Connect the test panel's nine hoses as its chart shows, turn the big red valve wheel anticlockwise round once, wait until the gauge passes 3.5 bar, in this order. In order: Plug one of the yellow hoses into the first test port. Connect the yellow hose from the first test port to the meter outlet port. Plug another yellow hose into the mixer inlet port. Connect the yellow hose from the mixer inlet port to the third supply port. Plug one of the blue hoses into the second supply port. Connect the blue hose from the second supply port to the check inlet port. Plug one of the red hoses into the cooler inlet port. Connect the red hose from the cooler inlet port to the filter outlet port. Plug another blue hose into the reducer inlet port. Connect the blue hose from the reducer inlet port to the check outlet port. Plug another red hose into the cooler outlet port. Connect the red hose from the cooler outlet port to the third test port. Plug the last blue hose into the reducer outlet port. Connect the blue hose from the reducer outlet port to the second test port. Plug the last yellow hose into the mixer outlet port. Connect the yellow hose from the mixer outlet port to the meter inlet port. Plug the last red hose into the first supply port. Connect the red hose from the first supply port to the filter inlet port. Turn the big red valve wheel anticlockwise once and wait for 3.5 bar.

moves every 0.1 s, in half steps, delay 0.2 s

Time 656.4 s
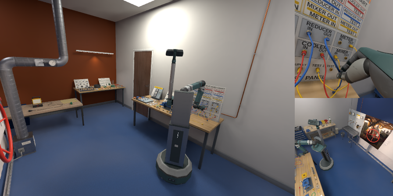C517 R740687722539579547589454503000t516539625i517550625m507545563e707575698

R510452493473492510500
R511456491473492510500
R511460488475492512500
R512468484473492513500
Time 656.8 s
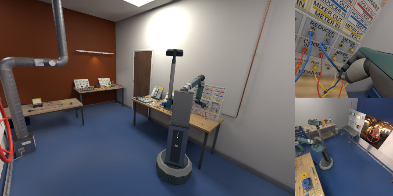C517 R742676720531590531591463517000t516539625i517550625m507545563e698554694

R514474480475492515500
R517480477478494515500
R517486474478494515500
R514492474480494514500
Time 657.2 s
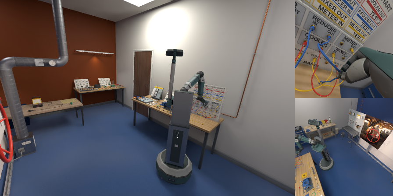C517 R744670715520597515593476529000t516539625i517550625m507545563e689541688

R512494479485496513500
R511496480487496510500
R508500483490496507500
R505500489494498506500
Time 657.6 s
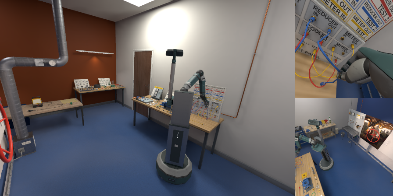C517 R747668710510599503593490535000t516539625i517550625m507545563e686537684

R506500494496500504500
R503500497
hold
hold
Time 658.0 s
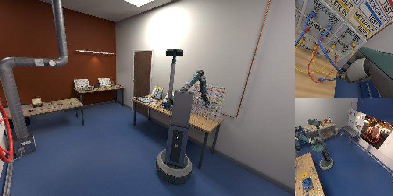C517 R748668708506600499593495537000t516539625i517550625m507545563e685537683

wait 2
R500496500
R501492501
R503488503499498499500
R503484503
